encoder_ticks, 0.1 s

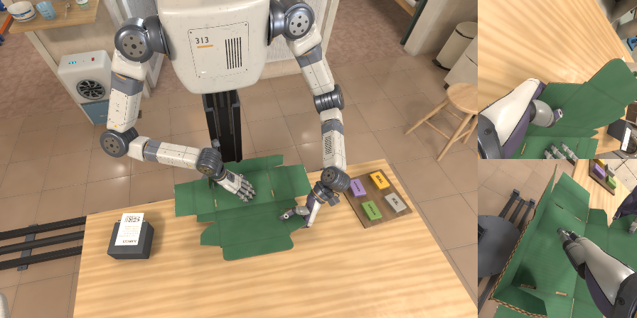R joints 15 30 -64 111 30 -71 -12, 298 -49 821, -6 -29 -95, 23 93 -30, 31, tips 55 104 74, 27 143 97, 3 156 98, -18 144 98, -40 124 85. L joints 9 29 -22 88 71 -58 63, 489 118 884, -14 -95 -28, -64 -13 76, 0, tips 14 -40 123, 20 -53 123, 3 -52 126, -13 -52 122, -28 -52 109. Torso joints 846. Base. Camera 804 -64 1762, -56 8 -82, 19 98 -4
2221,2389,1316,3310,2388,1246,1912,31,55,104,74,27,143,97,3,156,98,-18,144,98,-40,124,85,2145,2378,1795,3045,2861,1384,2767,0,14,-40,123,20,-53,123,3,-52,126,-13,-52,122,-28,-52,109,846,0,0,2048

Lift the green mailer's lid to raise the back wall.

2230,2375,1308,3294,2385,1218,1915,28,55,104,74,26,143,97,5,150,106,-17,145,97,-41,125,84,2144,2380,1796,3052,2863,1381,2771,0,17,-68,110,20,-42,117,6,-36,117,-11,-45,119,-27,-50,108,846,0,0,2048
